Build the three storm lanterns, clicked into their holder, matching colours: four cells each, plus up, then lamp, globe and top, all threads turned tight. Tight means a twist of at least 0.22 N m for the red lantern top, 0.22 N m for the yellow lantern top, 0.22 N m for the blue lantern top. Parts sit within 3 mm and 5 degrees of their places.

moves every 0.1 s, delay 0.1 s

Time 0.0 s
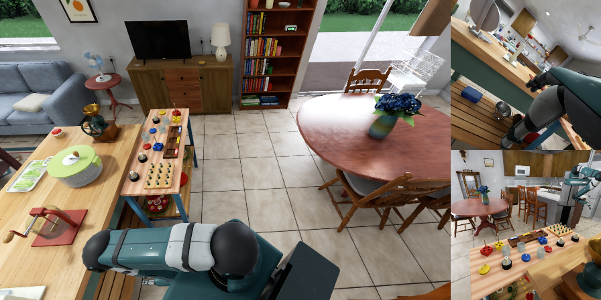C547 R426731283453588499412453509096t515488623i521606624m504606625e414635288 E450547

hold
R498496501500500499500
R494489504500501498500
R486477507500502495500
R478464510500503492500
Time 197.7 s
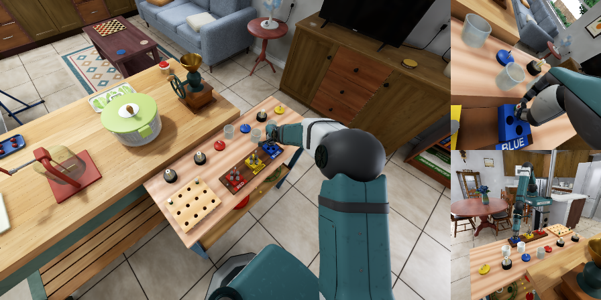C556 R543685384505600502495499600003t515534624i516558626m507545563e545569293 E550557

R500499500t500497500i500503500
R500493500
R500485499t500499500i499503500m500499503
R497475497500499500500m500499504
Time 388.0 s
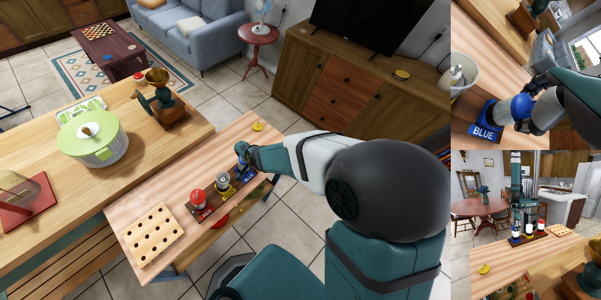C556 R511667349513599509458497591046t503516623i524575625m506579624e532544269 E550557

R509499501495528519500
R508499500497522515500t527548481m499472491
R507499500499516511500t530544484i495479494m498474491
R507500500499510506500t533540486i495481494m498476492
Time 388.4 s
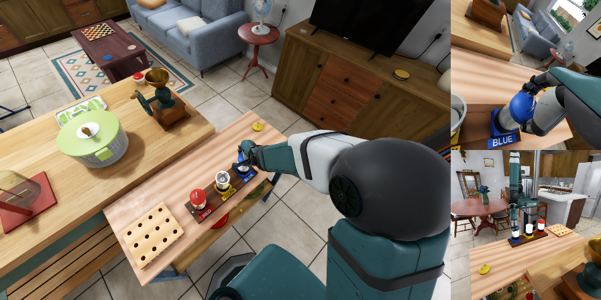C556 R511667349488599502494498600041t495520621i526573625m507578625e533544269 E550557

Rt535537488i494482495m499477493
Rt535535489i494483495m499478493
Rt535535490m499479494
R507500500i494482495
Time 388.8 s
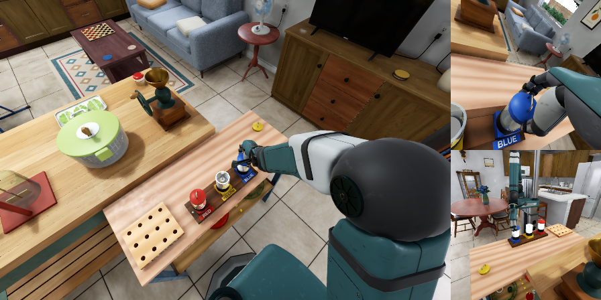C556 R510667349484599502500498600041t495520621i526574625m507578625e533544269 E550557

Rt534537489i494480495m498477493
Rt534538488i494479494
R508500500500502500500t534539487i494478493m498476492
R508500501500497496500
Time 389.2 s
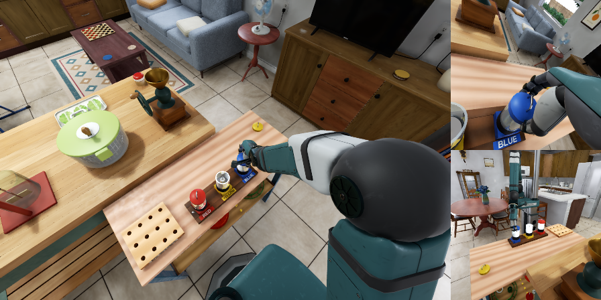C556 R510667349484599501499498600042t496520621i525575625m506578625e533544269 E550557

R507500501501490491500t534540487i495477493
R506500500502484487500t533542485i495476493m499476492
R505500500503479484500t531545483i495475493m499475491
R504500500505477482500t527547481i496474492
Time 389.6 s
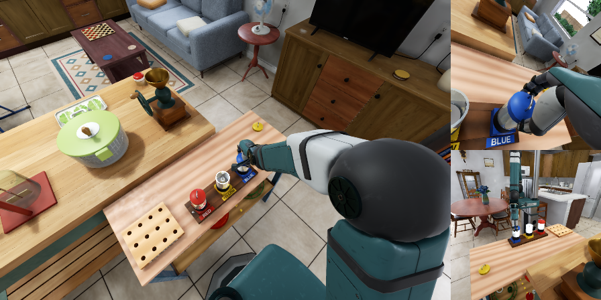C556 R510667349500600502477498597044t505518623i524577625m505577625e532544269 E550557

R504501499507477483500t524549479i496472492
R504502499507480485500t520551477i497471492
R505502500506485489500t516552476i497470491
R505503501504492494500
